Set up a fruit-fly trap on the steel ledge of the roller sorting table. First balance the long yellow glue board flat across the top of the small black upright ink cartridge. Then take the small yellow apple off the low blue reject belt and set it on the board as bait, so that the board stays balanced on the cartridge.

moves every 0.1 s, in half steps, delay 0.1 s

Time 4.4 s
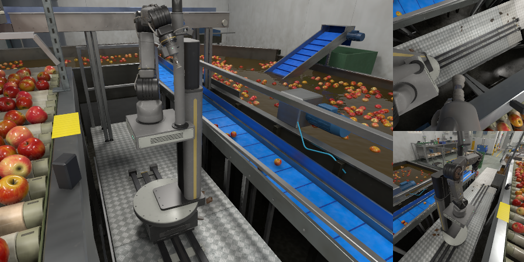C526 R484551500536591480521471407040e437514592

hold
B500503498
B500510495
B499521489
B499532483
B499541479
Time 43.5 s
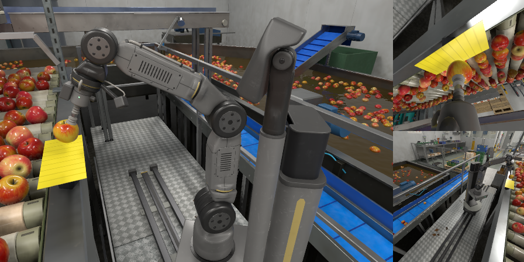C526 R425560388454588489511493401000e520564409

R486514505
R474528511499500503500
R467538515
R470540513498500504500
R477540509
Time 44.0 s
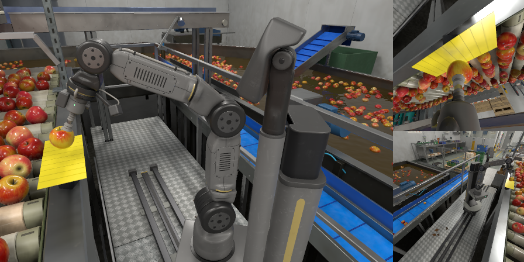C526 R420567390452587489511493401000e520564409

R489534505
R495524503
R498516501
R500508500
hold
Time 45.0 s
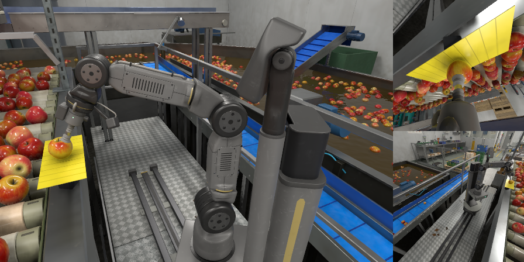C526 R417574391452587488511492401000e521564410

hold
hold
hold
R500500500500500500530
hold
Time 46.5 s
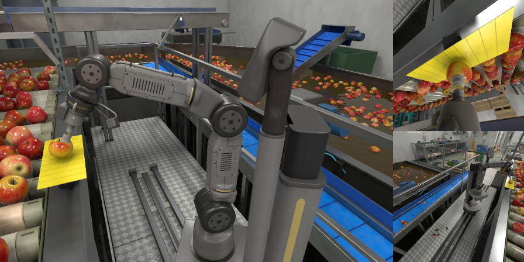C526 R417574391452587488511492401040e521564410

R511484502
R517476503
R525468505
R534462508
R550460512
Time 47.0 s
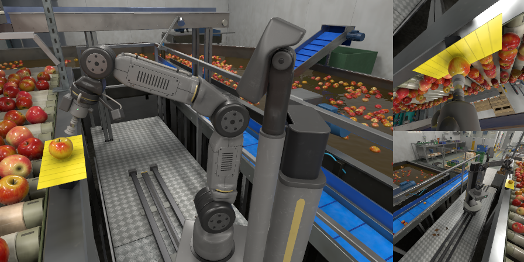C526 R423566392451587488511492401040e523564410

R562462516
R570466517
R573474518
R567480517
R558482514
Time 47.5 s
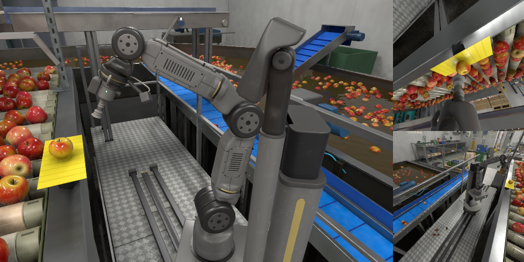C526 R442558397451586488511492401040e536567413

R547486512
R537490508
R525494505
hold
hold
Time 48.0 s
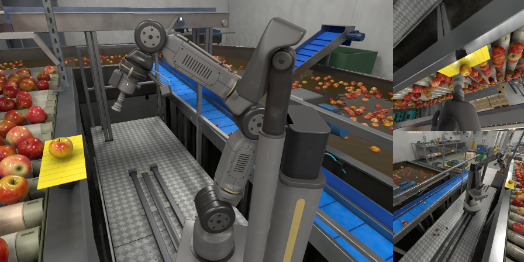C526 R450556399451587488511492401040e541568414

hold
R500500500
hold
hold
hold
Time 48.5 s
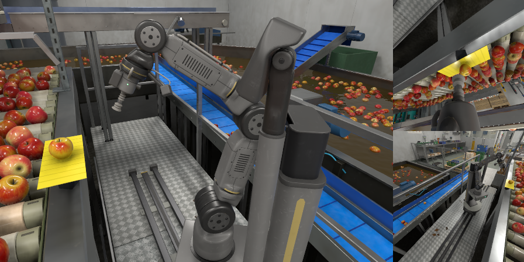C526 R450556399452587488511492401040e541568414

hold
hold
hold
hold
hold
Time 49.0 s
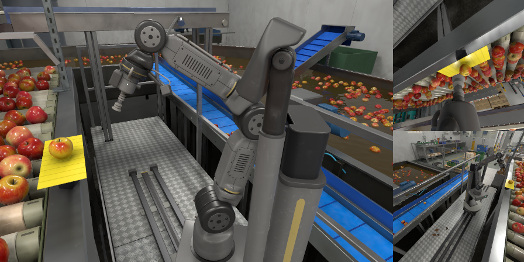C526 R450556399452587488511492401040e541568414

hold
hold
hold
hold
hold
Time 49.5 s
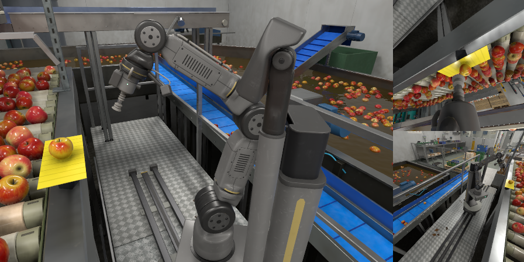C526 R450556399452587488511492401040e541568414

done
